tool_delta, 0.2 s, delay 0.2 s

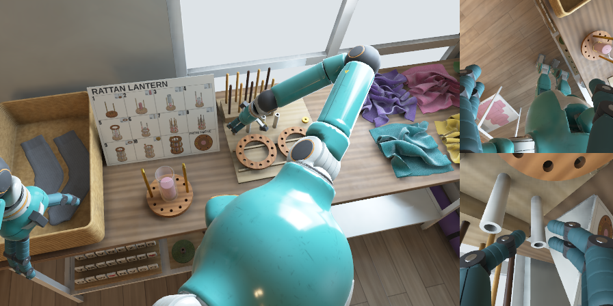R 63 1079 794, -39 88 28, -58 0 -81, 27, tips 0 -22 145, 12 21 146, -12 22 146. L -317 666 219, 0 100 1, 39 -1 92, 126, tips 0 75 145, 12 -74 147, -12 -74 147. Base. Camera 1162, 3 85 52, 100 -4 0

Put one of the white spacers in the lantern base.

R500500500500500500488t500505500i500492500m500493500 B500500500
